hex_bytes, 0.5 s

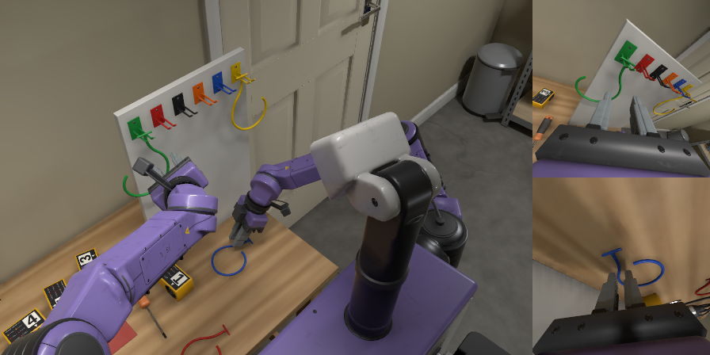R -94 1093 822, -43 89 -18, 38 -1 -93, 16. L -201 688 695, -36 34 87, 78 -41 48, 34. Camera 1126, -1 72 69, 100 1 0

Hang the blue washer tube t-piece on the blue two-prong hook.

85C7DA86D817801804D54800800800800800800A46
